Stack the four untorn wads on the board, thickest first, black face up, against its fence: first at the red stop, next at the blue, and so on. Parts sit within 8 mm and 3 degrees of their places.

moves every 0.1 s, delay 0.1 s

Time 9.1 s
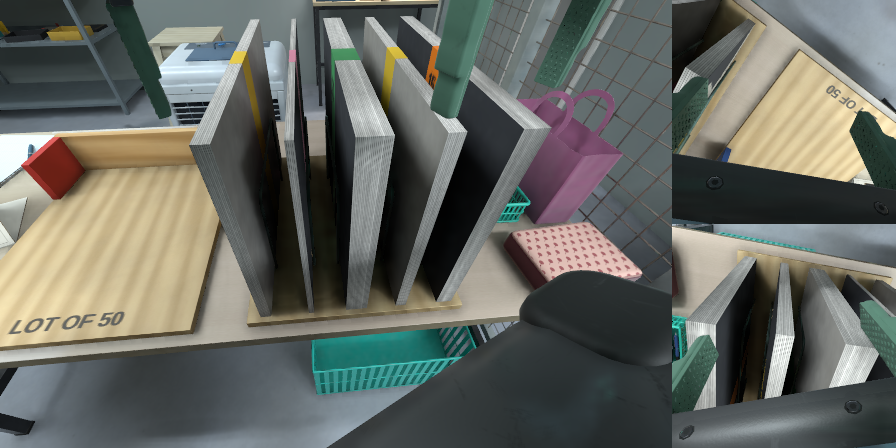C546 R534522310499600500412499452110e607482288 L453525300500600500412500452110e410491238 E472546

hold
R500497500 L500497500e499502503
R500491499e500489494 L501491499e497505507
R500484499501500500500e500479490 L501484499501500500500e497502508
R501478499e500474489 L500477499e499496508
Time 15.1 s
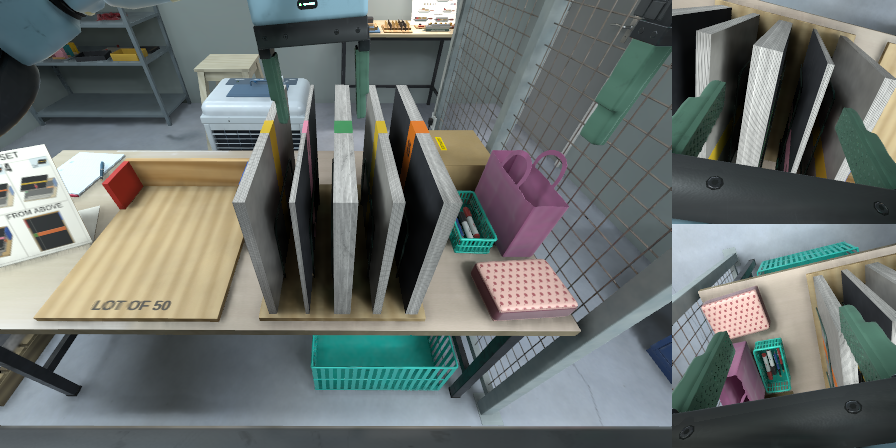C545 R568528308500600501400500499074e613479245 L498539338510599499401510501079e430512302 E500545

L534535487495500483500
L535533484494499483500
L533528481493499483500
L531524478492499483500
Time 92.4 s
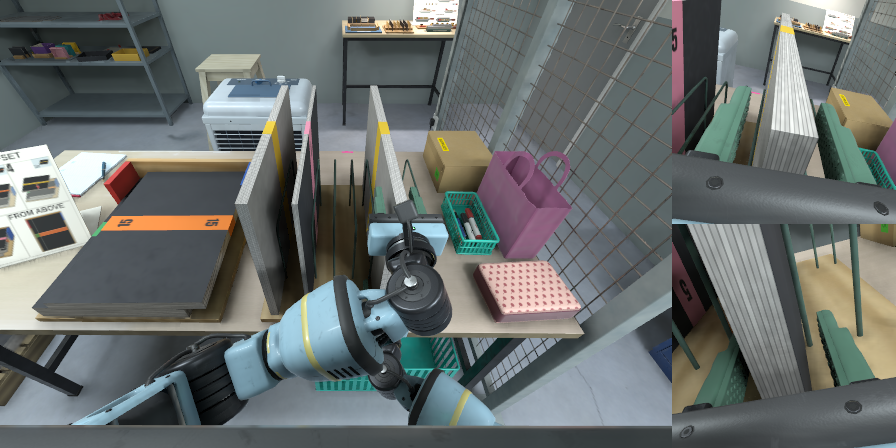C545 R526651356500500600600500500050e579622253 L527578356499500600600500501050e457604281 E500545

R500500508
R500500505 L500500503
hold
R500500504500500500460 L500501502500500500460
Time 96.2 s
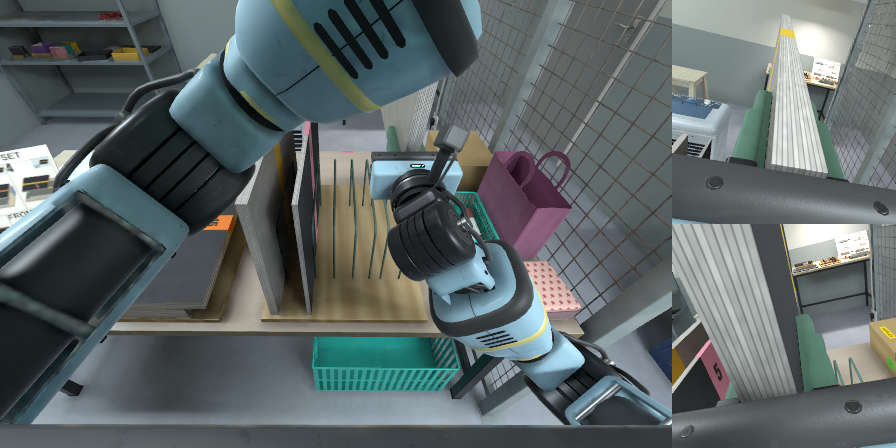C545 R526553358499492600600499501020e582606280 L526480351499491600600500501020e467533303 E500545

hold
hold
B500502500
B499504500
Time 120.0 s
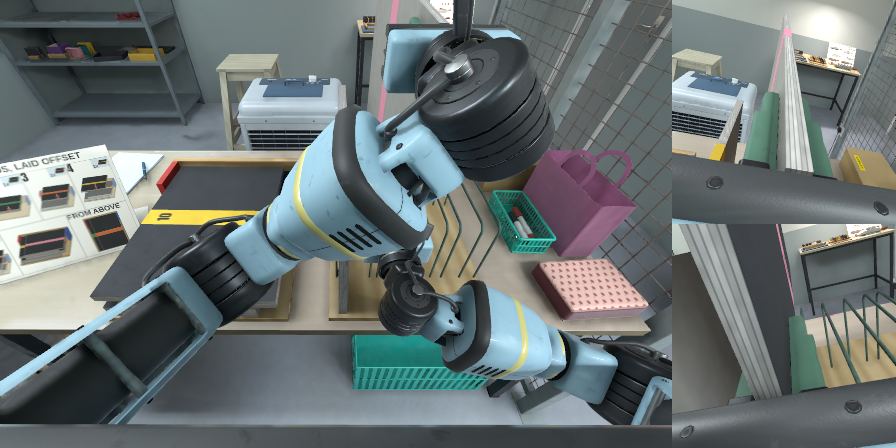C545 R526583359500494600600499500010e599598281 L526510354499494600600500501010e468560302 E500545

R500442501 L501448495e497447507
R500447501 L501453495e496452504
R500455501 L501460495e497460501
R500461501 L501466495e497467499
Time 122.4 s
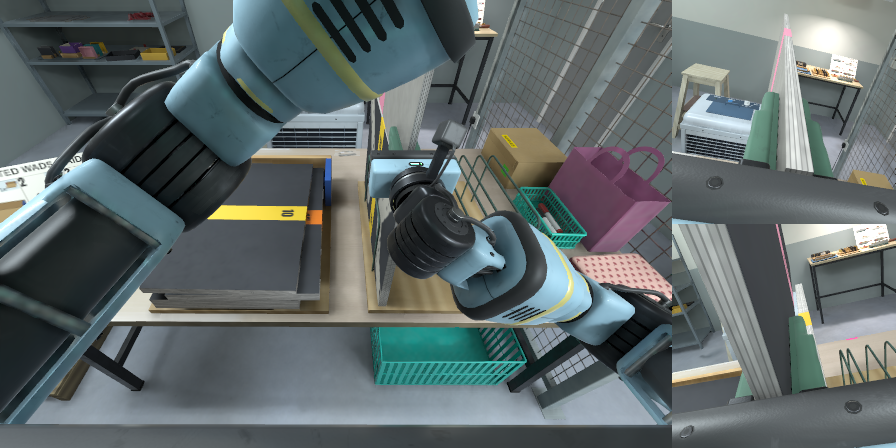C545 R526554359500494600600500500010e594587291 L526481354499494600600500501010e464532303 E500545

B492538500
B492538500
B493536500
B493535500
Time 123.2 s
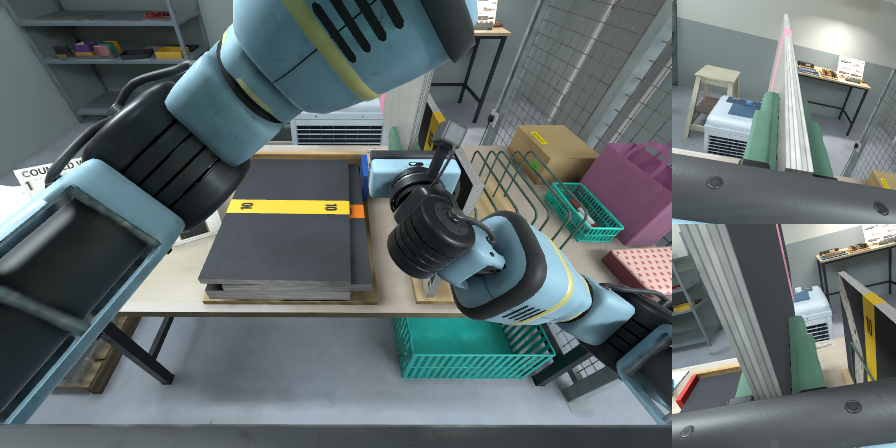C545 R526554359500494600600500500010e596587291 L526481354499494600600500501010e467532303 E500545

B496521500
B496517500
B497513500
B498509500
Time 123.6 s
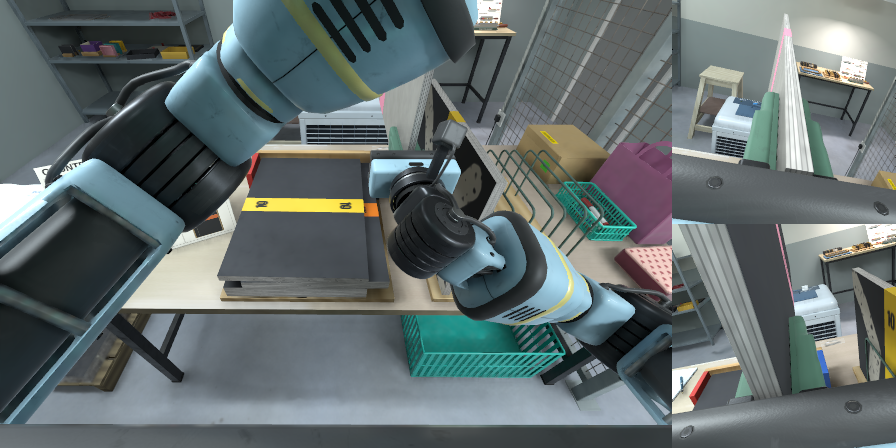C545 R526554359500494600600500500010e596587291 L526481354499494600600500501010e466532303 E500545

B499505500
hold
hold
hold
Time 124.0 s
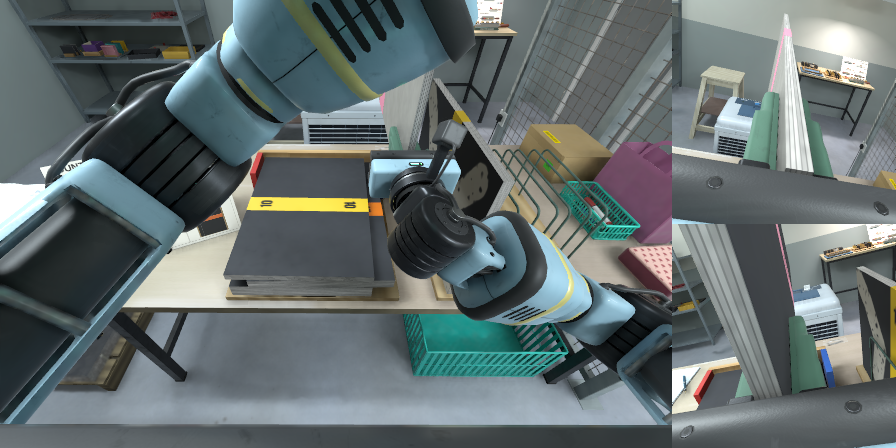C545 R526554359500494600600500500010e596587291 L526481354499494600600500501010e467532303 E500545

hold
hold
R498503499 L499506496501500500500
R498509498 L499513493502500500500
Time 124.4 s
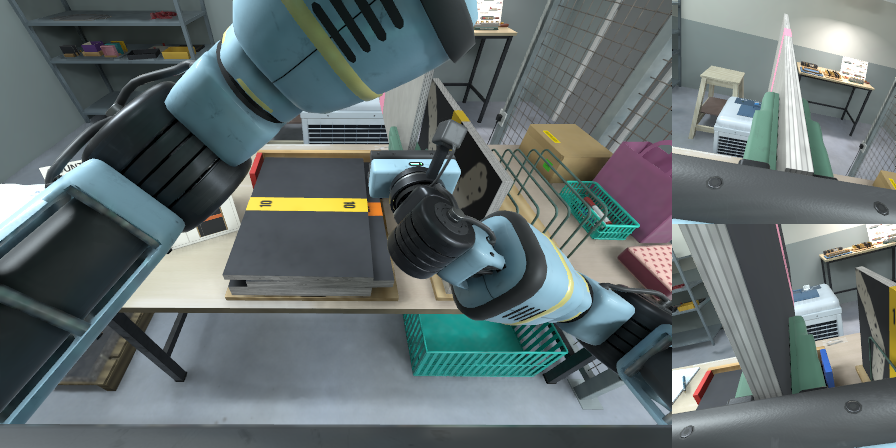C545 R526554359500494600600500500010e596587291 L526481354499494600600500501010e466532303 E500545

R498518496 L499523492
R499524494 L499529489
R498534489 L498539487500501499500
R497539484500500500500 L497544484
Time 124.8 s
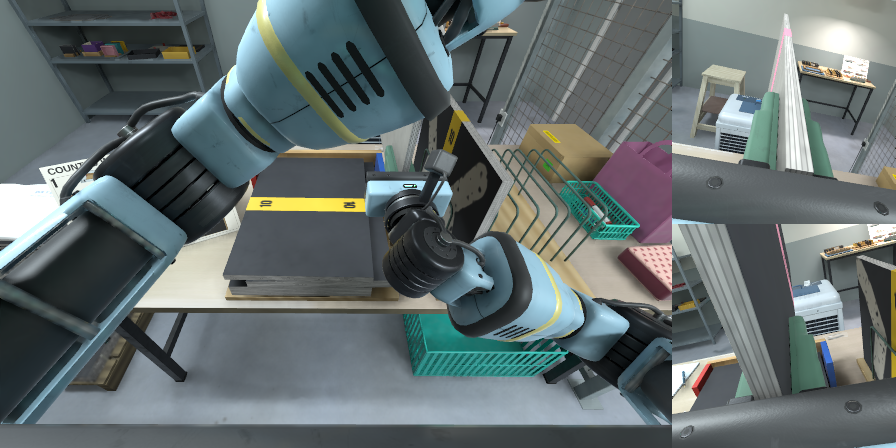C545 R525565357499494600600500501010e597594285 L526492351499494600600501501010e463542305 E500545

R495542479499499500500 L495547481499500499500
R494543476499499500500 L494548478499500499500
R494542476499500500500e500517480 L495548477499501499500
R494543476499500500500e499516481 L495548477499501499500
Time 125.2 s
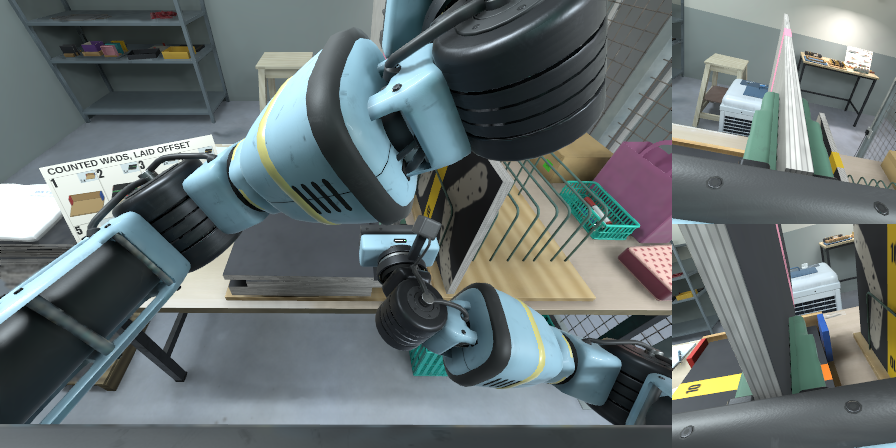C545 R523583349499496600600500501010e598602278 L524510345498496600600500502010e460552305 E500545

R494543478499500500500e499516481 L495549478499501499500
R495544480499500500500e498515481 L495550480499501499500
R496544484499500500500e497512483 L496550483e493540490
R497542489 L497548487499500499500e497550483
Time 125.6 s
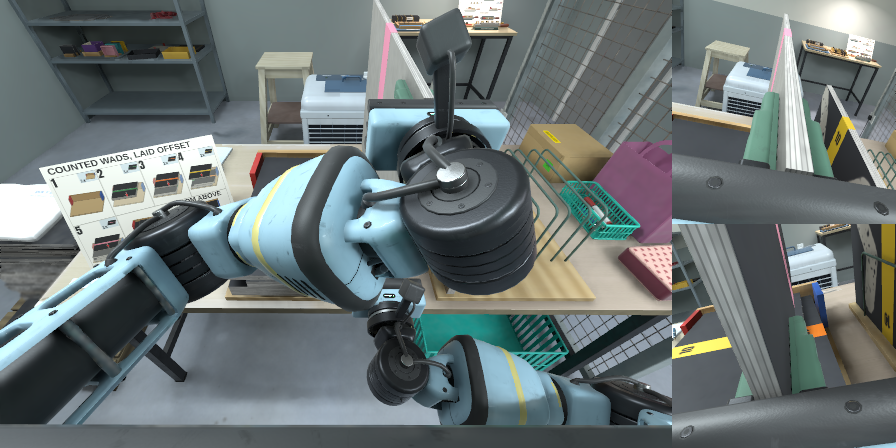C545 R521607337500498600600500500010e597610267 L521534336499499600600500501010e455570303 E500545

R498537494 L499543492e498551478
R499529498 L500535495e498545477
R499521500500500499500 L496525498501501498500e495537479
R498518499499500497500 L491520500500501496500e492533481
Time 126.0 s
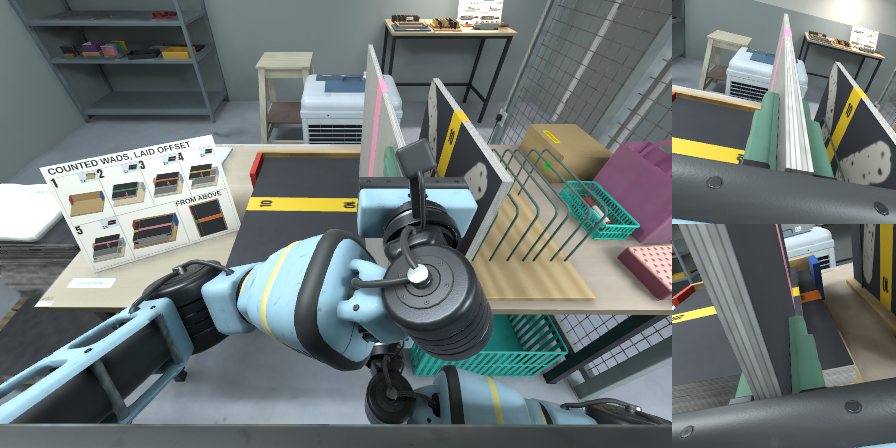C545 R520624335500499600600499500010e595613263 L520551334499500600600500501010e454589294 E500545

R496509500500499495500 L484511500501500494500e489528482
R496502500501499493500 L477505499502500492500e485525483
R494500500500499489500 L468504500501500488500e476523485
R493500500500499487500 L460506501500500486500
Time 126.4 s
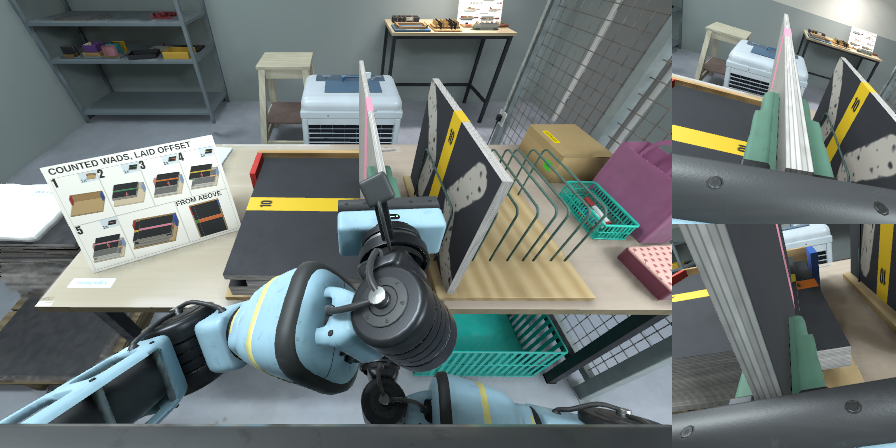C545 R519628335500500600600491500010e593614263 L514556335499500600600492501010e450598289 E500545

R492500500500499485500 L455509501500500484500
R491501500500499483500 L451513501500500482500
R491501500500499482500 L450518501500500481500
R491502500500499482500 L450521501500500481500
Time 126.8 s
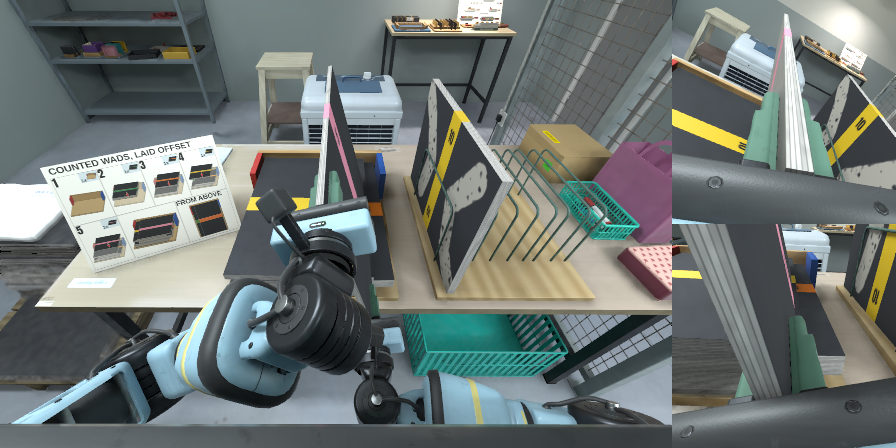C545 R516629335500500600594465500010e590614266 L492560335500500600594466500010e428608278 E500545

R491503500500499483500 L454525501500500482500
R491503500500499483500 L456528500500500482500
R491504500500499483500 L458531500500500482500
R491505500500499483500 L460534500500500481500
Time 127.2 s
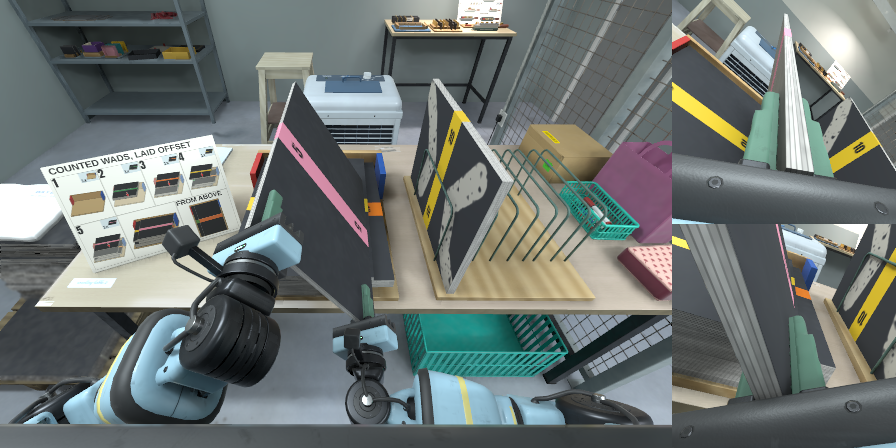C545 R513630335500500600580440500010e588614268 L471571335500500600581441500010e405613261 E500545

R491505500500499483500 L462537500500500481500
R492506500500499483500e492498508 L465540500500500482500
R492506500500499483500 L469542500500500482500
R492507500499499483500 L471544500500500482500
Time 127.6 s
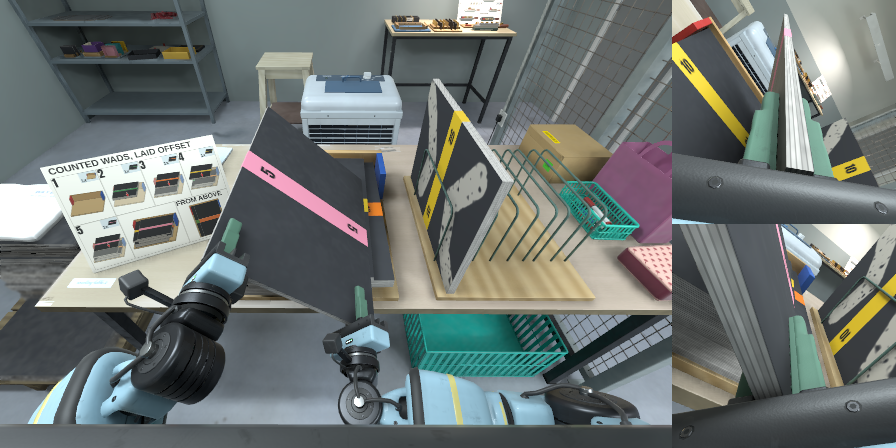C545 R511631335500500600563423500010e586613270 L455584335499500600564423500010e392611245 E500545

R492508499499499483500 L475546500500500482500e485494466
R492508499499499483500 L478548500500501482500
R492509499499499483500 L481550500500501482500
R493509499499499483500 L485550500500501482500
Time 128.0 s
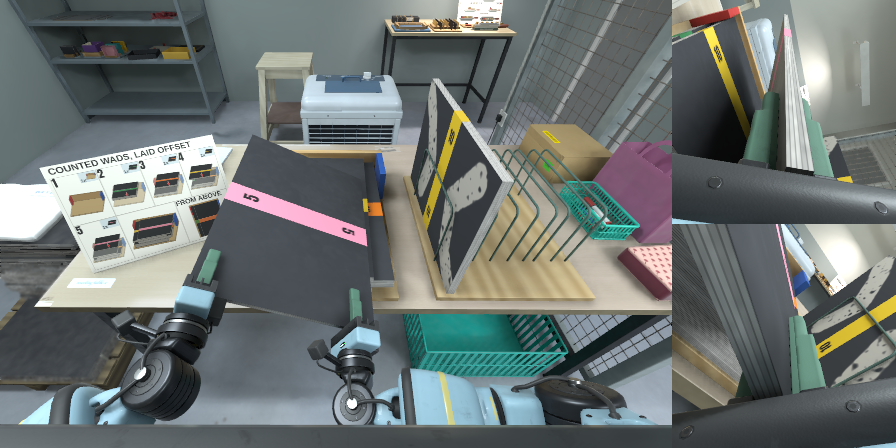C545 R509634335500499600539408499010e583612272 L443604334499500600540409500010e385608229 E500545

R493509499499499484500 L490548500500500483500
R494509499499499485500 L493547500500500484500
R494509499499499487500 L497541500500500486500e513509493
R495508499499499490500 L499534500499500488500
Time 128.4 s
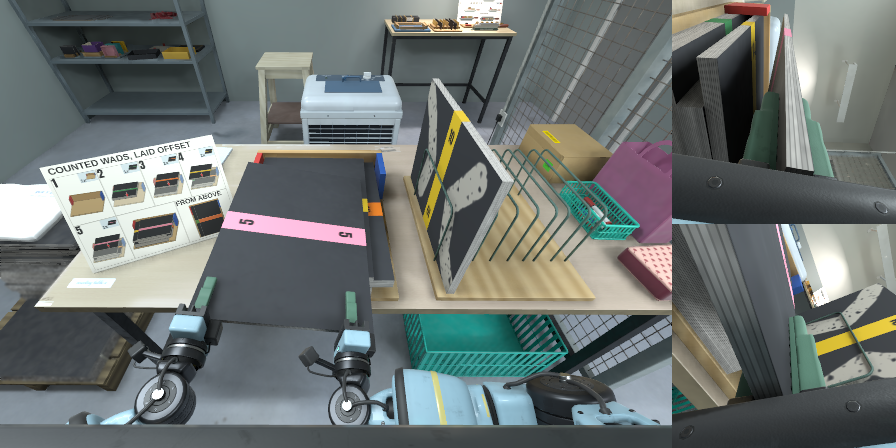C545 R508637335500499600511401499009e580612273 L436628334499499600512401499010e390612220 E500545

R495507499499499493500 L501524500499500492500
R497506499499499495500 L503518500500500494500
R503504498 L510508501
R511503498 L518501503
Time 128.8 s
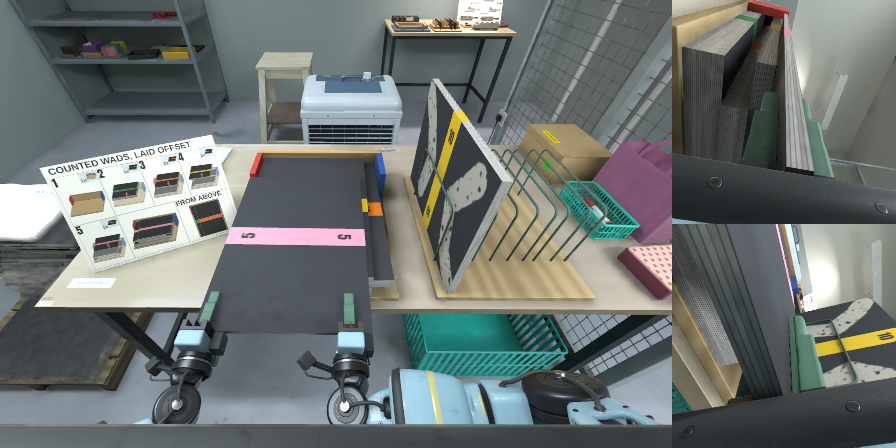C545 R507639335500499600499400499010e580612274 L435638335499500600500400500010e393614220 E500545

R519503498 L526500504
R522503498 L529500504
R519503499 L526500503
R512503499499499501520 L519500501500500500520
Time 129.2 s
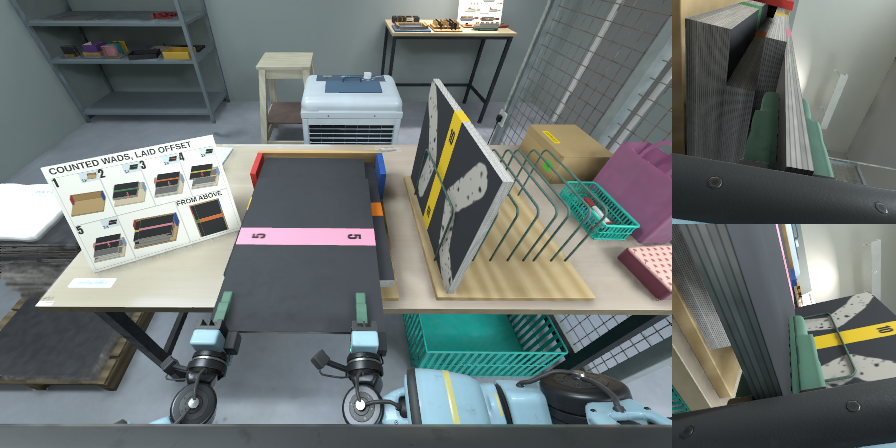C545 R515639335500499600499400499010e587610273 L443639335499500600500400500010e398617221 E500545

R505503499 L512500501
hold
hold
R500500498e500499502 L500500499
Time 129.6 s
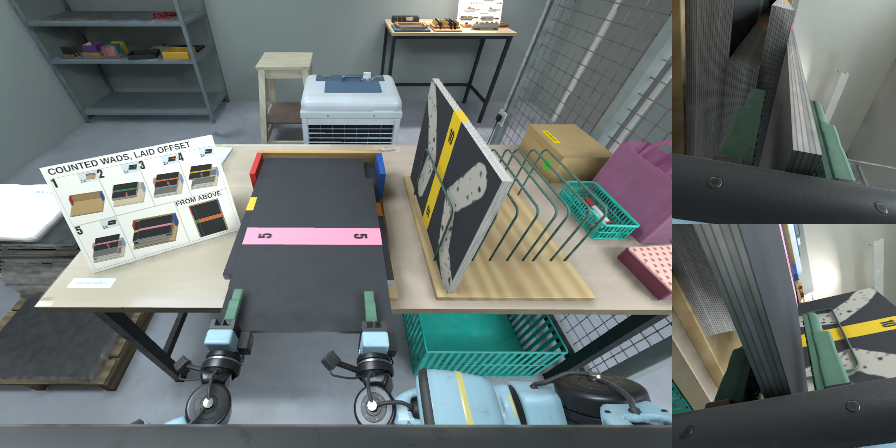C545 R518639335499500600500400500030e590610273 L448638336499500600500400500030e402619221 E500545

R500500487e501501498 L502500489
R500500475e503504492 L506500475
R500500461e504508486 L509500462
R500500453e503510483 L510500455
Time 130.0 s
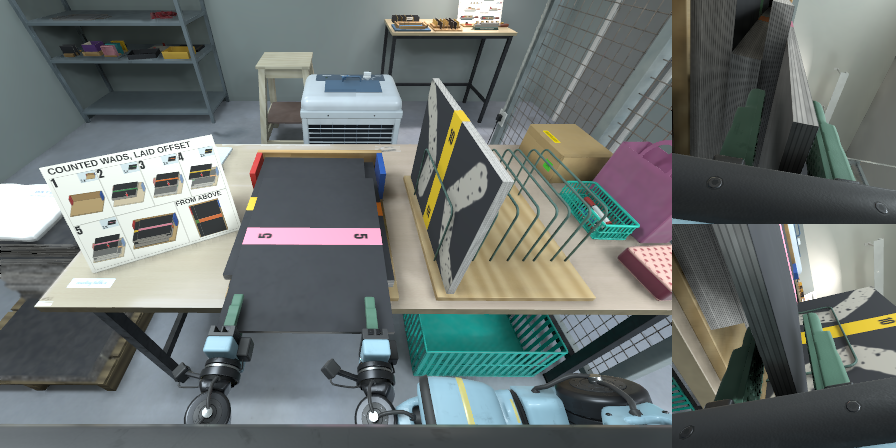C545 R518639328499500600500400500030e591611270 L449638328499500600500400500030e401618215 E500545

R500499455 L509499457
R500497464 L508496465
R500492476 L505491477
R500486486 L502486487
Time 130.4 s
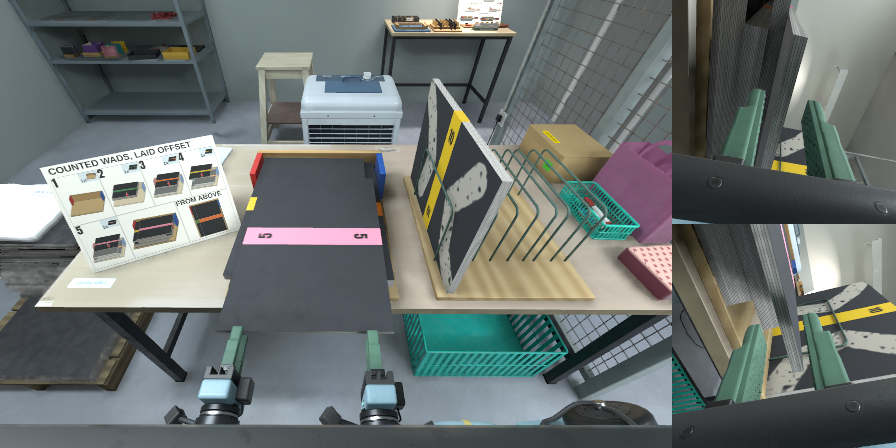C545 R518639311499500600500400500030e592614264 L453638313499500600500400500030e400616206 E500545

R500489494 L501490495
L500496499
hold
L500500500
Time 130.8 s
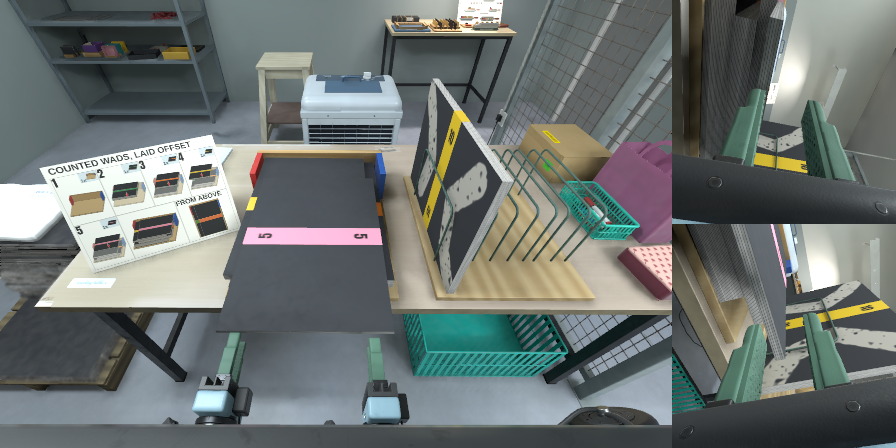C545 R518635307499500600500400500030e593614263 L454634309499500600500400500030e399615203 E500545

R500500502 L500500501
R500499509 L500500507
R499499517 L500499513
R500499522 L501499518
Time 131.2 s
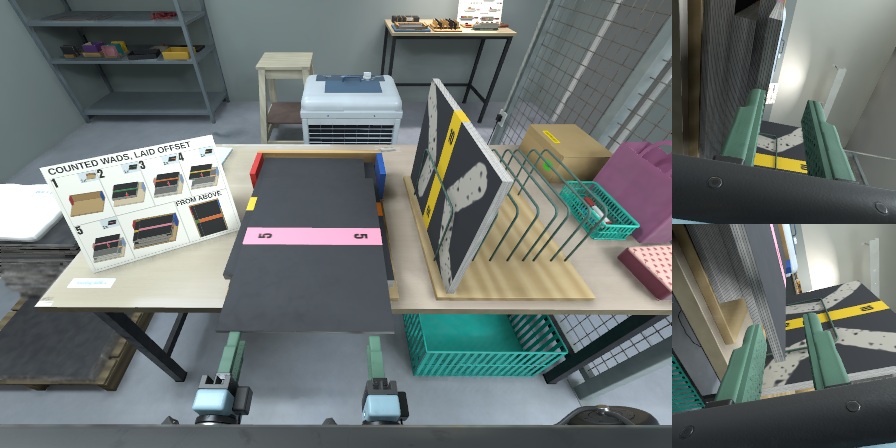C545 R518635309499500600500400500030e593614264 L454634310499500600500400500030e399615204 E500545

R502500523 L502500522
R505500526e504491512 L505500527
R508500530e505489513 L508500532
R509500535e506489513 L509500535
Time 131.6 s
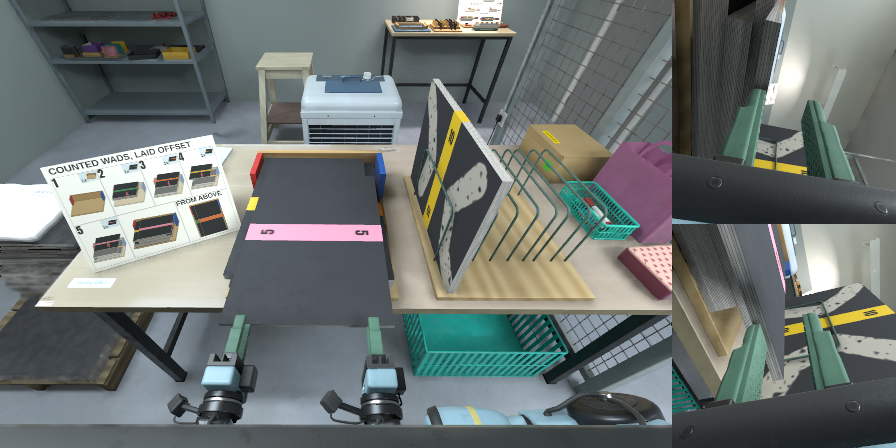C545 R519635319499500600500400500030e593611268 L454634320499500600500400500030e403618210 E500545

R509501535e506490512 L509500535
R510500535e505490511 L509500535
R509500535e503490511 L509500535
R506500533 L506500533
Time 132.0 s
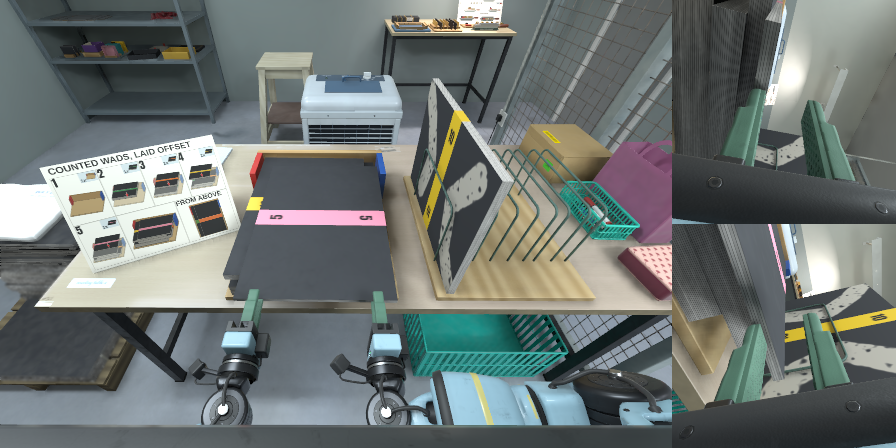C545 R523634334499500600500400500030e596607273 L458634334499500600500400500030e409622221 E500545

R502500530 L503500530
R500500523 L501500524
R500500517 L500500518e502499516
R500500513 L500500514
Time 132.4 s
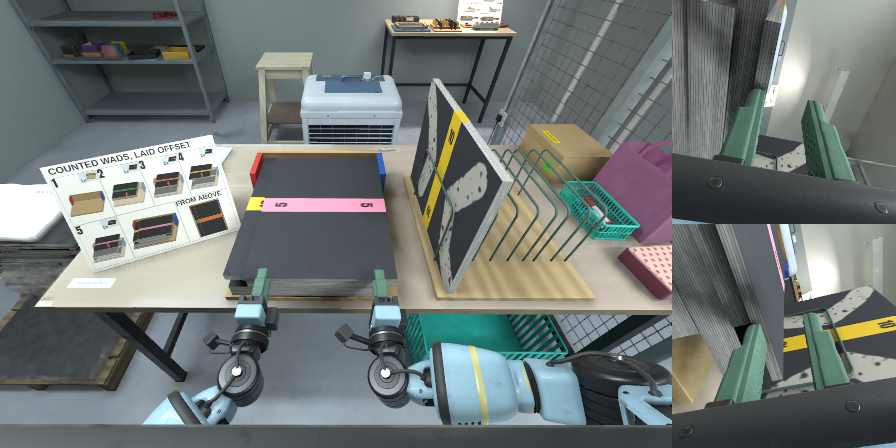C545 R524634347500500600500400500030e595604277 L460634347499500600500400500030e414624231 E500545

R500500511 L500500512
R500500509
hold
L500500507
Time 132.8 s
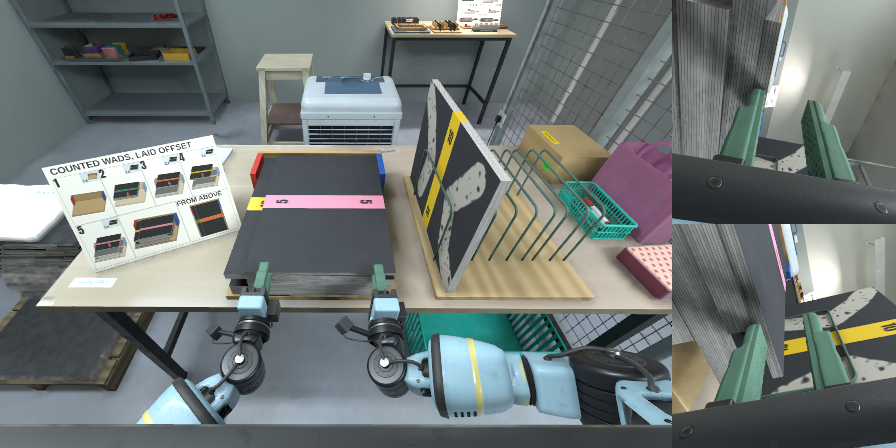C545 R524635350499501600500400501030e594603280 L460634351499500600500400500030e414624235 E500545

hold
R500500507501500500540 L500500505501500500540
R500500498501500500540 L500500496501500500540
R500502485501500500540 L500503484500500500540
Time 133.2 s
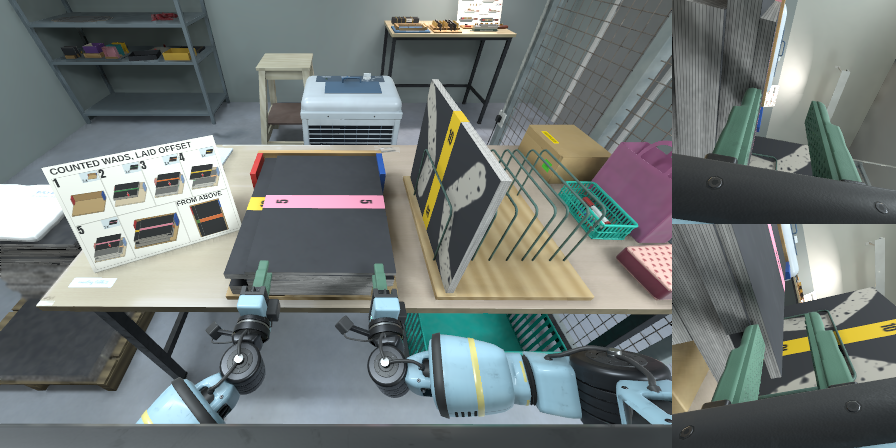C545 R524634350499500600500400500041e594603280 L460633351499500600500400500044e414624235 E500545

R500503469501500500540 L500502469500500500540
R500499459501500500540 L500499458501500499540
R500498463501500500533 L501499463501500500530
R500499475 L500499475
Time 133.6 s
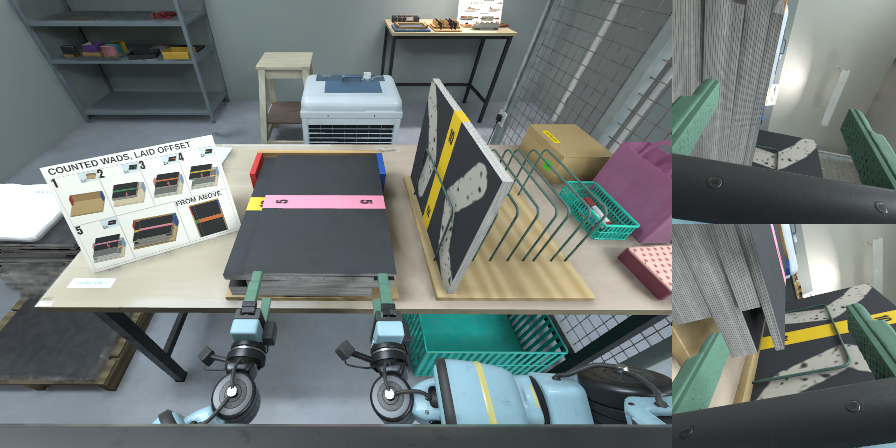C545 R524635336499500600500400500099e596606274 L460634336499500600500400500102e411623225 E500545

R500500489 L500500489
R500501497
hold
R500500500
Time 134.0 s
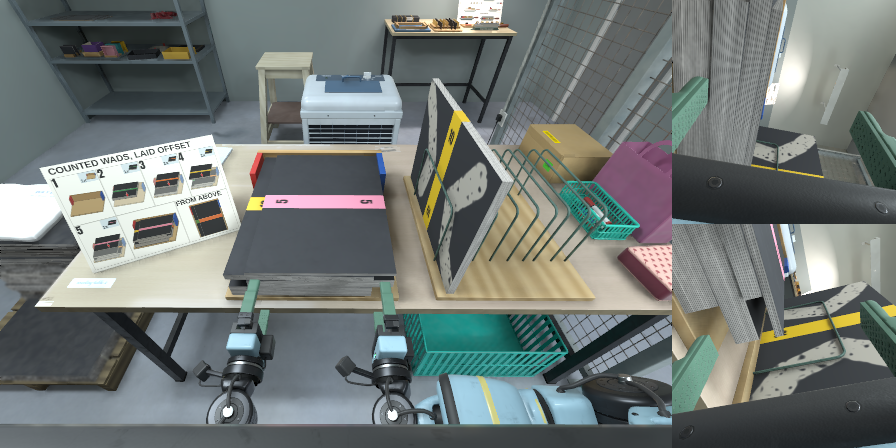C545 R525635331499500600500400500110e597607271 L460634332499500600500400500110e410622219 E500545

hold
L500500500
hold
hold
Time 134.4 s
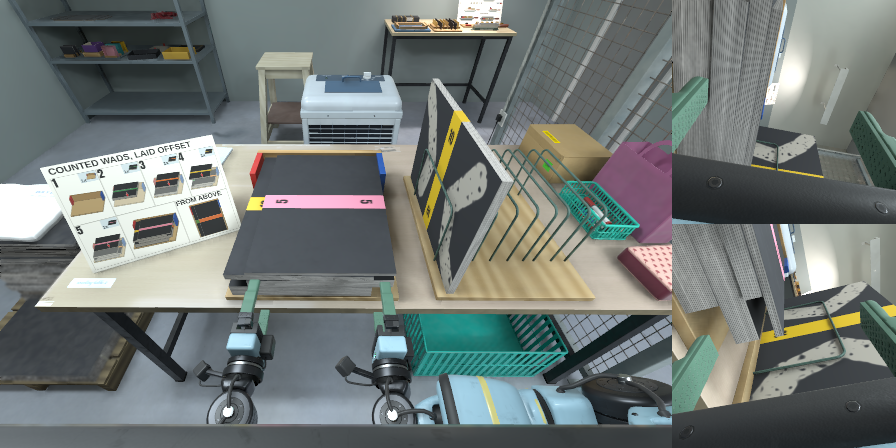C545 R525635331499499600500400499110e597607271 L460634332499500600500400500110e410623219 E500545

hold
hold
hold
hold
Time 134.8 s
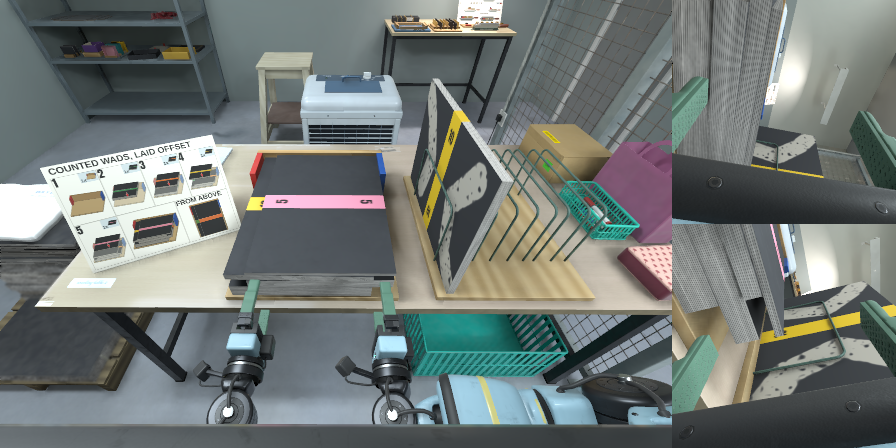C545 R525635331499499600500400499110e597607271 L460634332499500600500400500110e410623219 E500545

done
